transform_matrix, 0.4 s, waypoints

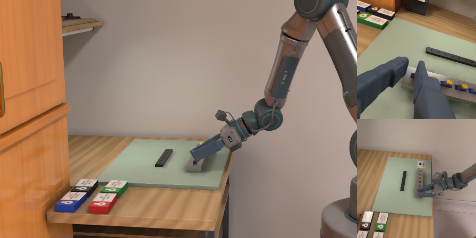R 586 -120 65, 82 27 -51, 31 -95 -1, 17. Base. Camera -149 1441 536, 44 -87 -21, -89 -45 -1
matrix: 0.488 0.306 0.818 0.586 0.148 -0.952 0.268 -0.120 0.860 -0.010 -0.509 0.065; gripper: 0.017
base: 0.000 0.000 0.000

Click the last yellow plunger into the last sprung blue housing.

matrix: 0.489 0.306 0.817 0.585 0.148 -0.952 0.268 -0.120 0.860 -0.010 -0.511 0.069
